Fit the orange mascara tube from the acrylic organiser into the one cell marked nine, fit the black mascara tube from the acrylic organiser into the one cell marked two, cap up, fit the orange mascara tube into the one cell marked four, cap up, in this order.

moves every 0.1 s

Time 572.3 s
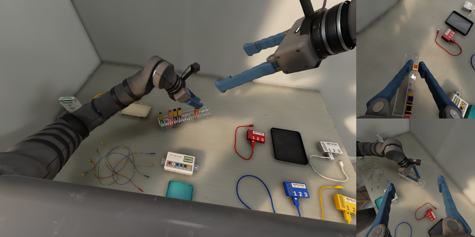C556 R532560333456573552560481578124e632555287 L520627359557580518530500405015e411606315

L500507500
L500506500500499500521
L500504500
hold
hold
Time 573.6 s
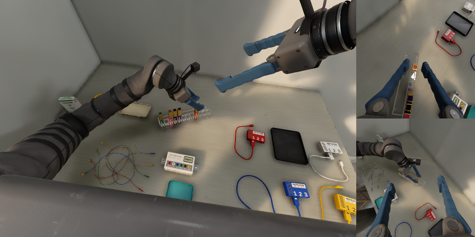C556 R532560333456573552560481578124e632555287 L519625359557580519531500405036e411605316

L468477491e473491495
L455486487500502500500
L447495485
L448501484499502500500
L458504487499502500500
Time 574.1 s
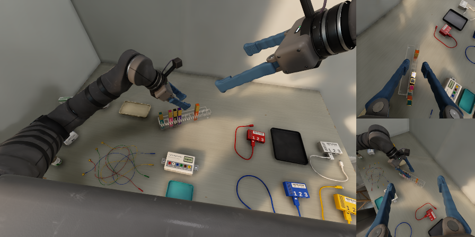C556 R532560333456573552560481578124e632555287 L503620354558580518529501404036e396602310

L470507491
L483506495
hold
hold
hold
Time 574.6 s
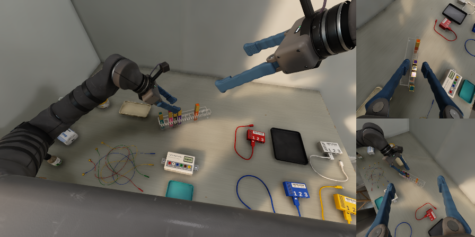C556 R532560333456573552560481578124e632555287 L495621351558580517528500404036e388601305

hold
L500505500
L500510500
L500516500
L500519500
L501519500
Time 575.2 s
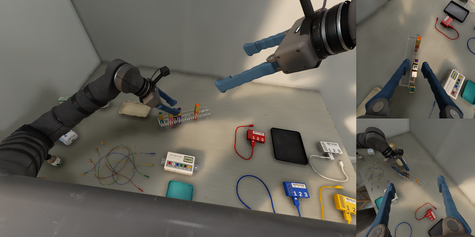C556 R532560333456573552560481578124e632555287 L495626351558580517528500404036e388603303

L501515500e502510492
L500510500
hold
hold
L500500500500500500476
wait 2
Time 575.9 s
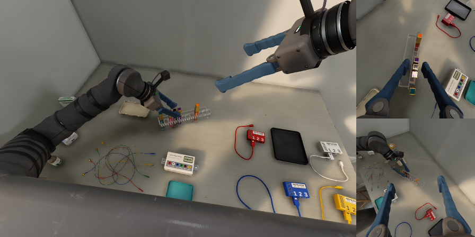C556 R532560333456573552560481578124e632555287 L495630351558580517528500404036e389605301

hold
hold
hold
hold
hold
L500492500
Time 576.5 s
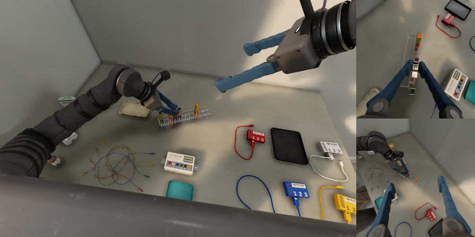C556 R532560333456573552560481578124e632555287 L495630351558580517528500404015e389605301

L500483500
L500471500
L500462500
L500452500
L500445500
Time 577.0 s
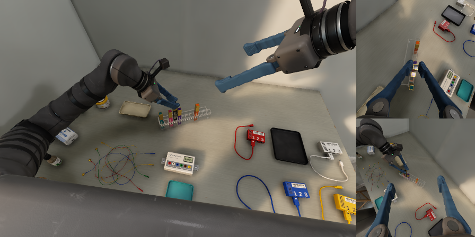C556 R532560333456573552560481578124e632555287 L495616351558580517528500404015e389600306

L500441500
L500442499e506472524
L496451498e503477518
L490463497
L479479495
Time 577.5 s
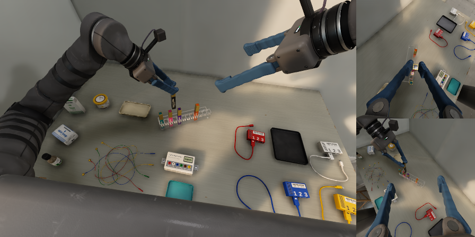C556 R532560333456573552560481578124e632555287 L493596351558580517528500404015e390589315

L472493492
L474504493
L482512494
L491511497
hold
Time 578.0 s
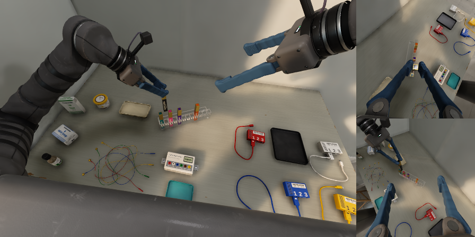C556 R532560333456573552560481578124e632555287 L485597348558580517528500404015e382589309

hold
hold
hold
L500507500
L499514500
L499526500
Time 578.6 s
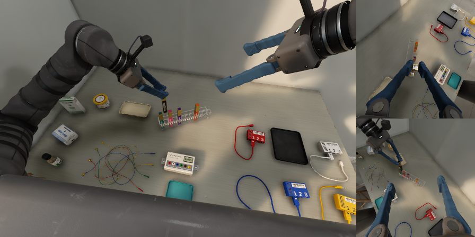C556 R532560333456573552560481578124e632555287 L484600348558580517528500404015e381590308

L499534500
L500540500e497521481
L500540500
L500533500
L500525499
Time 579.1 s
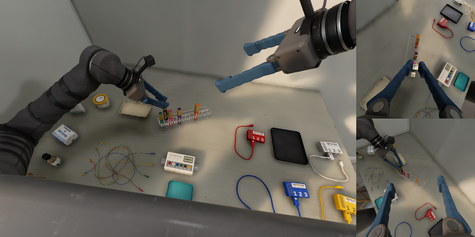C556 R532560333456573552560481578124e632555287 L484615349558580516528500404015e380597301

hold
L500507500
hold
hold
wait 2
L500502500
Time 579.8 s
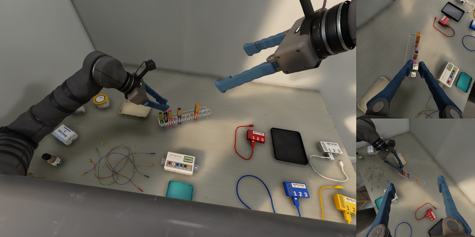C556 R532560333456573552560481578124e632555287 L484618348558580517528500404015e380598299

L500504500
L500507499
L500507500
L500507500
L500507500
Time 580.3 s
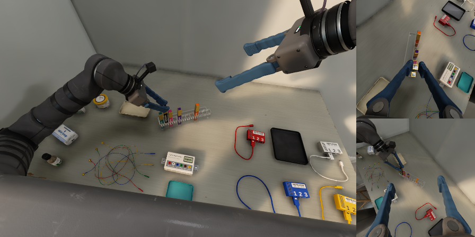C556 R532560333456573552560481578124e632555287 L485620348558580517528500404015e380599298

L500507500
L500507500
L500507500
L500507500
L500507500
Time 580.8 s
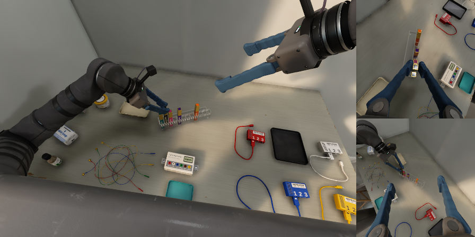C556 R532560333456573552560481578124e632555287 L485623348558580517528500404015e380600297

L500507500
L500507500
L500507500
L500507500
L500507500
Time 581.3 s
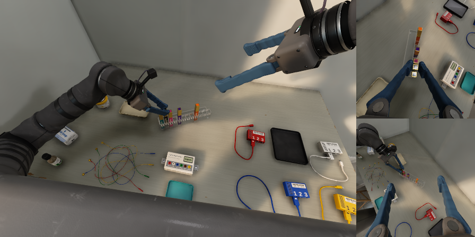C556 R532560333456573552560481578124e632555287 L485626348558580517528500404015e380601296

L500507500
L500507500
L500507500
L500507500
L500507500500500500521
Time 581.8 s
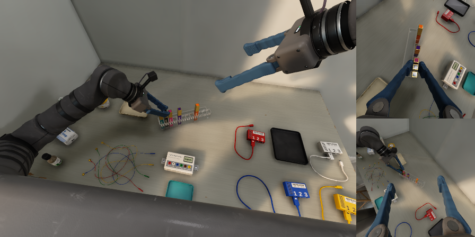C556 R532560333456573552560481578124e632555287 L485628349558580517528500404015e380602295

hold
hold
hold
hold
hold
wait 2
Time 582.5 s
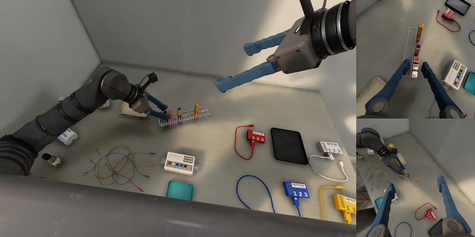C556 R532560333456573552560481578124e632555287 L485630348558580517528500404036e380603294

L500492500
L501484500
L507475502e507495514
L516472505
L531477509
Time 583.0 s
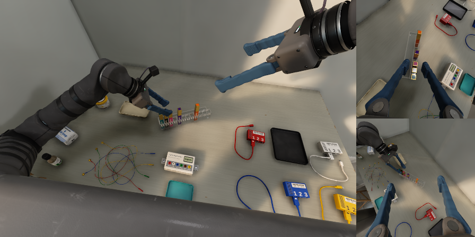C556 R532560333456573552560481578124e632555287 L488622349558580517528500404036e382601298

L544486513500500499500
L556493516
L562497518501500498500
L561499517e555508528
L555502515
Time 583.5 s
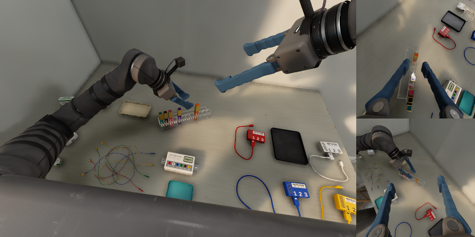C556 R532560333456573552560481578124e632555287 L510620356559579517528499404036e400603312

L543504512501500499500
L530506509
L516505505
hold
hold
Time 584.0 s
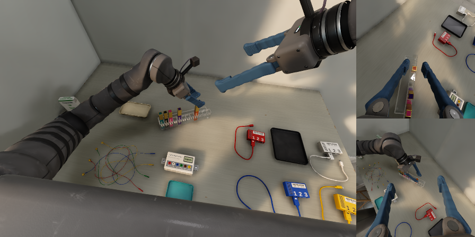C556 R532560333456573552560481578124e632555287 L520621359560578517528500404036e411604316

hold
hold
L500505500
L500510500
L500517500
L499520500
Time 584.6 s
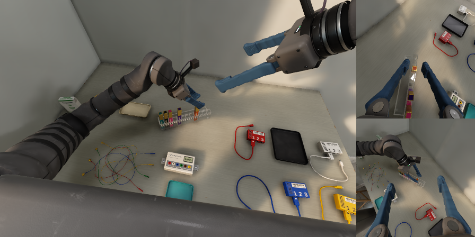C556 R532560333456573552560481578124e632555287 L520624359560578517528500404036e411606315

L499519500
L500515500
L500510500
hold
hold
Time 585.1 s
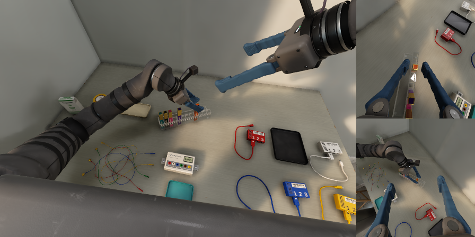C556 R532560333456573552560481578124e632555287 L520630359560578517528500404036e411608313

L500500500500500499476
L500500500
hold
hold
hold
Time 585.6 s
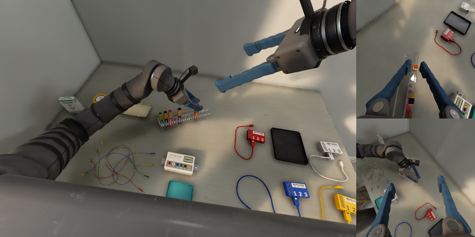C556 R532560333456573552560481578124e632555287 L520630359561578517528500404015e411608312

hold
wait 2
L500492500
L500482500
L500470500e503487512
L500461500e504483516
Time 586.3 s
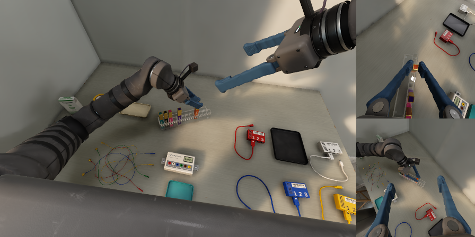C556 R532560333456573552560481578124e632555287 L520625359561578517528500404015e411606314

L500451500e505477520
L498444500e504471523
L492442498e499469522
L484446495e492470517
L471460491e479478505
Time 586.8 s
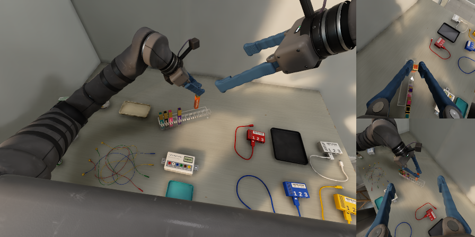C556 R532560333456573552560481578124e632555287 L518604358561578518528500404015e411596322

L459476488e467488493
L450489486e457495483
L449496485e455499477
L457500487e462499478
L468501490e472499483
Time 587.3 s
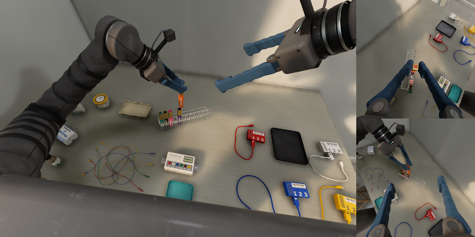C556 R532560333456573552560481578124e632555287 L500597353561577518528500404015e395593316

L481502494
hold
L497501499500500501500
hold
hold
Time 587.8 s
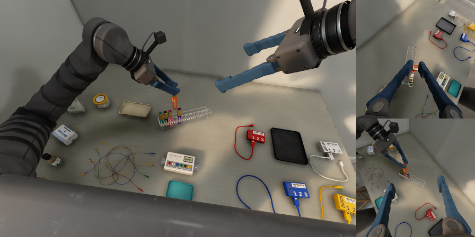C556 R532560333456573552560481578124e632555287 L495598351560578517528500404015e391593314

hold
L500506500
L500514500
L500526500
L500534500
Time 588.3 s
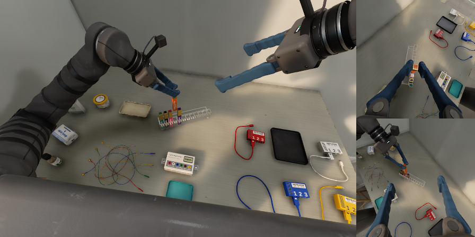C556 R532560333456573552560481578124e632555287 L495601351560578517528500404015e390594312

L500540500
L500539500e497521480
L499533500
L500524500
L500514500
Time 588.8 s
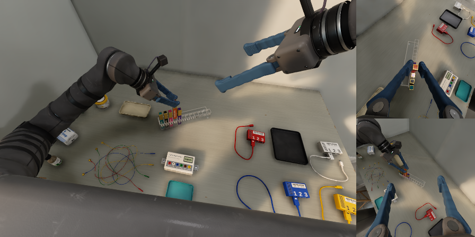C556 R532560333456573552560481578124e632555287 L495616351560578517528500404015e389602305

hold
hold
hold
hold
L500501499
L500502499
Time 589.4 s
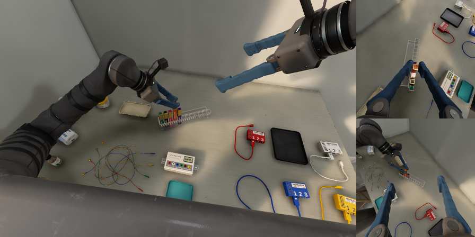C556 R532560333456573552560481578124e632555287 L495618351560578517528500404015e389602305

L500503499
L500505500
L500506500
L500507500
L500507500
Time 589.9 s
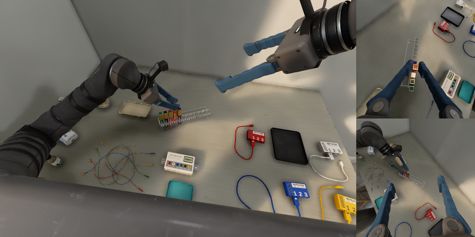C556 R532560333456573552560481578124e632555287 L495620351560578517528500404015e389603304

L500507500
L500507500
L500507500
L500507500
L500507500
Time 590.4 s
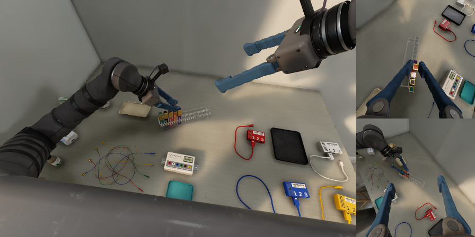C556 R532560333456573552560481578124e632555287 L495623351560578517528500404015e389604302

L500507500
L500507500
L500507500
L500507500
L500507500
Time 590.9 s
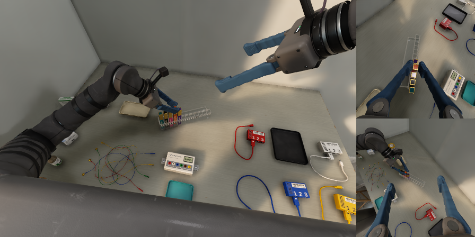C556 R532560333456573552560481578124e632555287 L495626351560578517528500404015e389605301

L500507500
L500507500
L500507500
L500507500
L500507500
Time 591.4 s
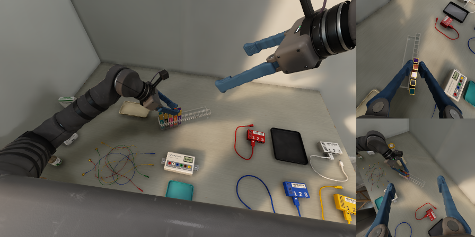C556 R532560333456573552560481578124e632555287 L495629351560578517528500404015e389607300

L500506500500500500521
hold
hold
hold
hold
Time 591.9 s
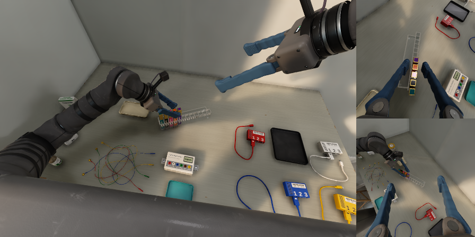C556 R532560333456573552560481578124e632555287 L495630351560578517528500404036e389607299

hold
hold
hold
hold
hold
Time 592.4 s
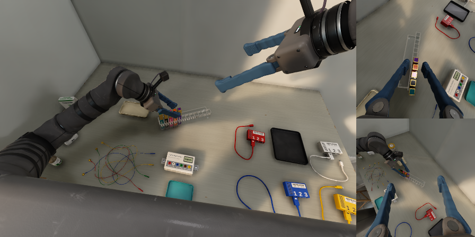C556 R532560333456573552560481578124e632555287 L495630351560578517528500404036e389607299

hold
L500494500
L499486500500500500534
L498474500
L496465499e499488512
